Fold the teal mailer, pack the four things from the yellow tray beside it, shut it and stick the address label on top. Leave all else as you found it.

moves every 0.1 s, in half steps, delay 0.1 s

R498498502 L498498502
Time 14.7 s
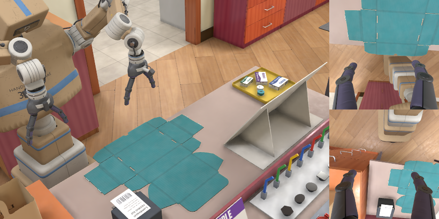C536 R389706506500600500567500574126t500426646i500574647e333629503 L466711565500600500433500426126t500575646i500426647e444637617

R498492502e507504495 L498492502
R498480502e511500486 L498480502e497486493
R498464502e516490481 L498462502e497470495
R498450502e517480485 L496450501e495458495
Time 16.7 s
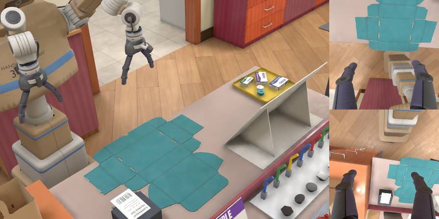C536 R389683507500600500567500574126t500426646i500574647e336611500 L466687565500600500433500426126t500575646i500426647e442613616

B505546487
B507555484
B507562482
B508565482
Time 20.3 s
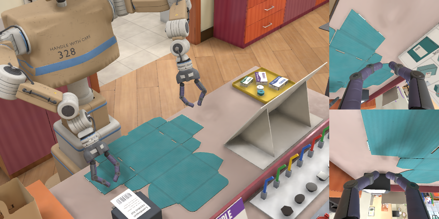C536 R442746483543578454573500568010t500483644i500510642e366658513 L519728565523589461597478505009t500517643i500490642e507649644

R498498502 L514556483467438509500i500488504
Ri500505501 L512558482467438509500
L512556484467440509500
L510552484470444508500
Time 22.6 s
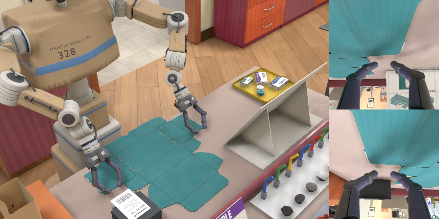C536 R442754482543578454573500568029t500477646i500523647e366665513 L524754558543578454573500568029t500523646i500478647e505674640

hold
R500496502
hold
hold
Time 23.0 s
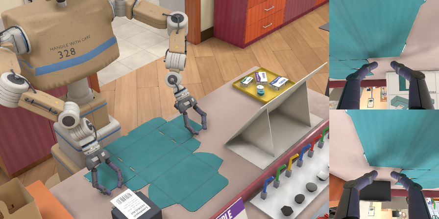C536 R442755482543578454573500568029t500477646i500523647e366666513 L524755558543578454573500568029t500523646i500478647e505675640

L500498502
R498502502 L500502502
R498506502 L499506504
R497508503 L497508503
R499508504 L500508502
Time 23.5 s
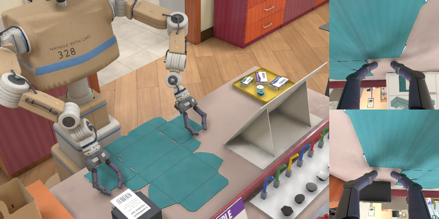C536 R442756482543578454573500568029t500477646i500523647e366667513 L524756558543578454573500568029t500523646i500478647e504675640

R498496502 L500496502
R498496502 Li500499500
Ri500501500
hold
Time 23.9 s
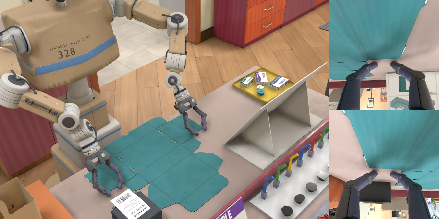C536 R442756482543578453573500568029t500476646i500522646e366667513 L524756558543578454573500568029t500523646i500477646e504675640

hold
hold
R492496510502500500500 L490498510500500502500
R483496521 L479498520
R471496533 L471498531
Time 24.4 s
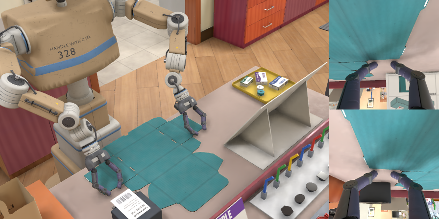C536 R440756484543578454573500568030t500476646i500523646e365667513 L523756560542578454573501568029t500523646i500477646e505675642

R463498541500502498500 L465498538
R460498545 L463500541
R457498546 L461500541500502500500
R458498544e484498497 L461500541
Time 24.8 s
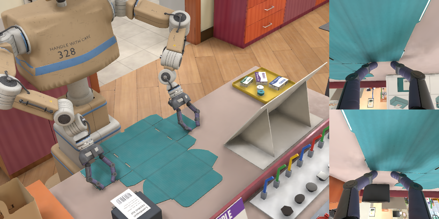C536 R433756492543578454574499567030t500476646i500523646e359666511 L515756567542578453574501568029t500523646i500477646e507676647

R460498543e488496497 L465498540
R476498528500502500500 L476498526t500501500
hold
R498498502
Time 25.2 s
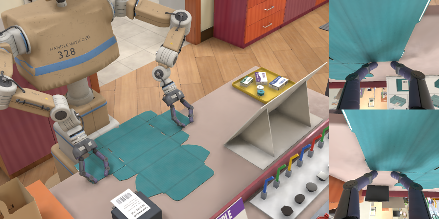C536 R428756498543578453574499567030t500476646i500523646e357666510 L511756573542578453574501567030t500524646i500477646e508677650

Li500500501
R500494502500498502500t500493500i500506500 L498494500t500496501i500504501
R500474500497492503500t500485500i500515500 L498474498t500496500
R502456500495484505500t500487500 L492454490501500504500t500495500i500505500e501472486
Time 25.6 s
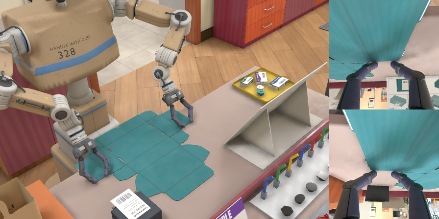C536 R428754498543578454573501568042t500470646i500529647e357664510 L511754572542578453574501567024t500521646i500480647e508676649

R496458518488466510500t500494500i500507500 L463454474504504519500t500498499i500502499e496466472
R491474543483448515500e475484493 L426468455509512537500t500487496i500518493
R485484579478438516500e477500495 L391480438512516548500t500496500i500503500
R482486611478434516500e496496499 L366486426512516550500t500491496i500515494
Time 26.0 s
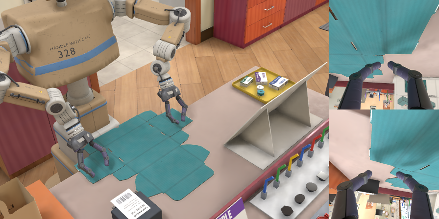C536 R427748506550577460547515587056t500463646i500536647e353660509 L497748564521587455577514562004t500512644i500491644e506671642

R483488635480436516500e533488509 L369492425511514543500t500502501i500497502
R482490652480438518500e569490521 L384500428509510535500t500504502i500494503
R486492663478436518500e608486540 L406514435504506521500t500505503i500491504
R491494656478438518500e638486564 L429530450
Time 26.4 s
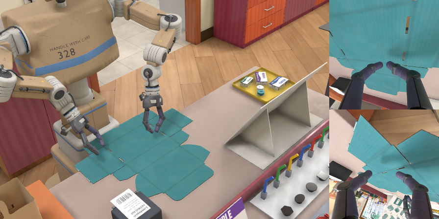C536 R423747536556578473502532595056t500463646i500536647e365658513 L472749549496592461576529558011t500515646i500487646e494672625

R499494639478438518500e635484578 L461532473
R507496618480440518500e606484576 L485526493
R518504588483452515500e564498553 L500522502
R526514561487464512500e531514529 L500518502
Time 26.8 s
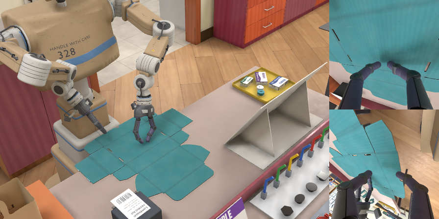C536 R425747560555582484461542582056t500463646i500536647e388655528 L467754545495592460576529558011t500513645i500485647e489675621

R527542536495480505500e509544508 L498516502
R526566522e498566498 Lt500505502
R529544496500500500500e485546484 Lt500509504
R530508476e474508476 Lt500511505
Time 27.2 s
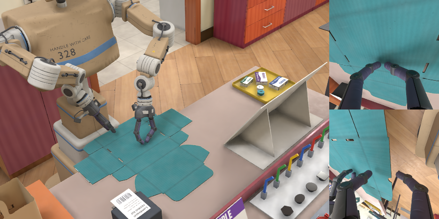C536 R431757564554583487452543576056t500463646i500536647e389665529 L468755545495591460576529558007t500509642i500485647e489676621

R522466474e478468477 Lt500512506
R517438479e485446484 Lt500513506
R521428478502500500500e479438483 Lt500514506
R531432468503498503500i500494500e468442477 Lt500515506
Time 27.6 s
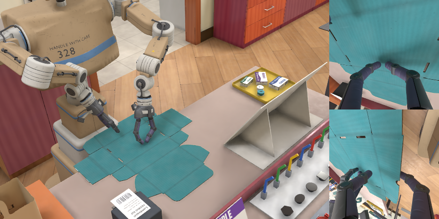C536 R435748560554583487452543577063t500463646i500543647e386656525 L467755545495591460576529558008t500510643i500485647e489675621

R544446456507498504500i500490499e459454473 L497514503t500516506
R551462445509498506500i500488499 Lt500517506
R556478440511496506500i500486499 Lt500518506
R556496440509496506500i500485499 Lt500518506
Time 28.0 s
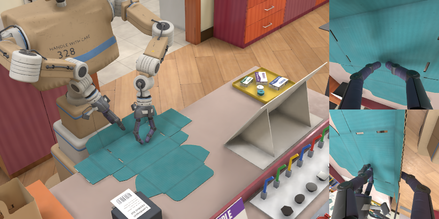C536 R443741552551586492449537577063t500463646i500543647e380650522 L467755544495591459576529558009t500511644i500485647e489676621

R546514448507498506500i500485499 Lt500519506
R535520460503500503500i500487498 Lt500520506
R519504478502500500500i500487498
R506484491500500500500i500487498 L501516506502500500500t500521506
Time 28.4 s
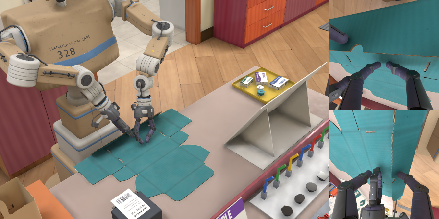C536 R451744543547588498445531578056t500463646i500537646e378653520 L467754544495591459576530558010t500512645i500485647e489676621

R498462500502500502500 Lt500521506
R497458503505498505500 L501514506t500522506
R507486495512494511500i500496500 L501500506
R512528490519490518500i500505501 L506486509
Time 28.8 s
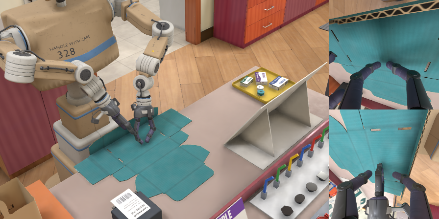C536 R451737543545589501443528578046t500463646i500526645e377649520 L467754544495591460576529558011t500513645i500485647e489676621

R505558507525490518500i500509502 L527472518
R492566527524490511500i500508501 L544464526t500512502
R490544527515494505500 L534470522t500497499
L514482511t500486497
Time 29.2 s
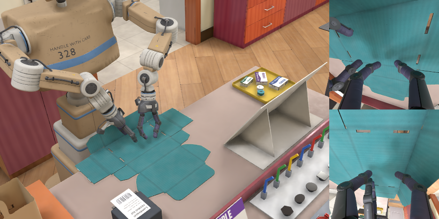C536 R452749545534592519436508576054t500463646i500534647e379657520 L473749547495592460576529558031t500533650i500485647e493673624

R497498503i500501500 Lt500485496
R498498502500500500500 Lt500489497
Re507498504
hold
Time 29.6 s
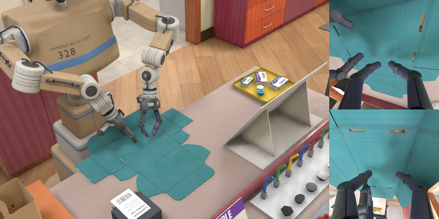C536 R451750546534592520435507576055t500463646i500535646e380658521 L473748548495592460576529558014t500516646i500485647e494672625

hold
hold
L498498502
R496498499
L498500502
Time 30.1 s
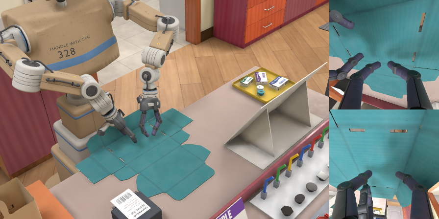C536 R451750546534592520436508576055t500463646i500535646e380658521 L473748548495592460576529558014t500516646i500485647e494672625

hold
hold
hold
R518502520504498501500 L564484526494498511500t500508500i500492500
R536506534510496502500 L629474548486494519500
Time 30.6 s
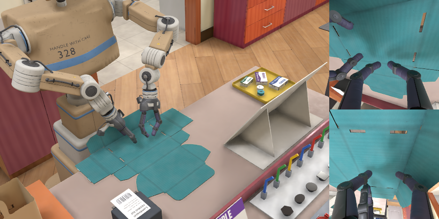C536 R451750545534592520436508576055t500463646i500535646e380658521 L473748548495592460576529558014t500516646i500485647e494672625

R539512537511494504500 L651478559482494525500
R527514526509494504500 L626486552482494525500
R510520512 L588492539482494525500
R499520504 L561500531480494524500
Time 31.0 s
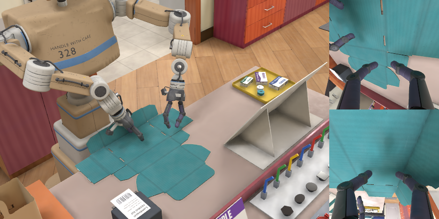C536 R459753552531591528432500574055t500463646i500535646e387663527 L502744558482584449566549557029t500524646i500477647e508674648

R496512501495500493500 L534524524483496521500
R495502503488500487500 L519546518484498517500
R493502505481500484500 L506538511
R493500505479502481500t500501500 L501514504
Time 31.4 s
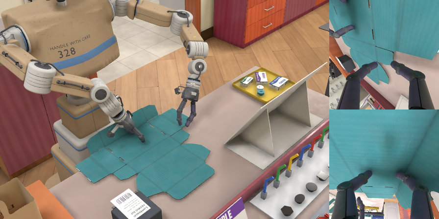C536 R458755552535590524432507573055t500463646i500535646e385664525 L508750562471574440557564551030t500524646i500477647e509681654

R493500505479502481500
R493500505483500484500i500500501 L494498499498500502500
R495502503488500489500 L487496493489500512500
Ri500501502 L479496485481500522500
